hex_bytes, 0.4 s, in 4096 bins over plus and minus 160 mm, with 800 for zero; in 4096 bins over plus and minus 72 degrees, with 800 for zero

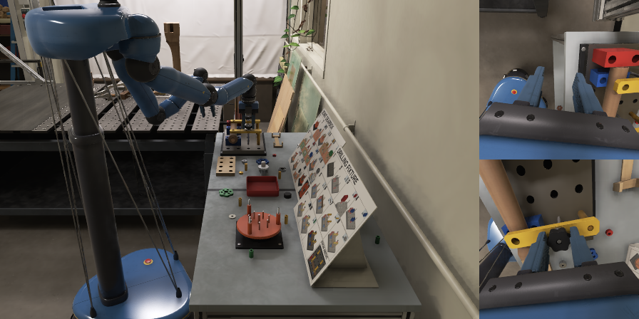R 42 668 1880, 0 100 0, 100 0 -2, 35. L -169 667 2067, 14 98 14, 97 -11 -20, 46. Base. Camera 798, 0 41 91, 100 0 0

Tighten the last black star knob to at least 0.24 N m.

8008008047FF7FEA2382780080080080080080081E800800800
